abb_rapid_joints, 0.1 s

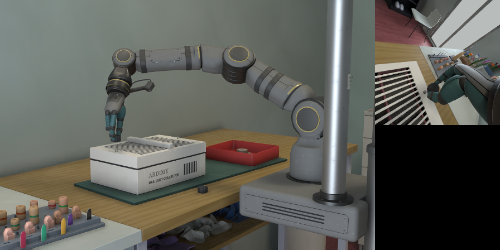R joints 0 55 55 55 -6 76 -77, 476 316 149, 0 0 -100, -41 91 0, 11, tips 13 23 104, 12 55 105, 5 38 53. Torso joints 457. Base. Camera -517 1225 385, 63 -76 -15, -77 -63 -1
MoveAbsJ [-0.4,55.4,54.8,54.9,-6.2,76.1,-77.3], vmax, fine, tool0;
g_MoveTo 11.1;
Set_thumb [12.9,22.8,104.2];
Set_index [12.5,55.2,105.1];
Set_middle [5.4,37.9,52.6];
Set_torso [456.7];
Set_base [0.0,0.0,0.0];

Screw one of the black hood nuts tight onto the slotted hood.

MoveAbsJ [0.1,55.6,54.7,56.2,-6.3,75.0,-77.7], vmax, fine, tool0;
g_MoveTo 0.0;
Set_thumb [13.9,35.6,100.6];
Set_index [14.9,42.8,101.4];
Set_middle [5.4,37.9,52.5];
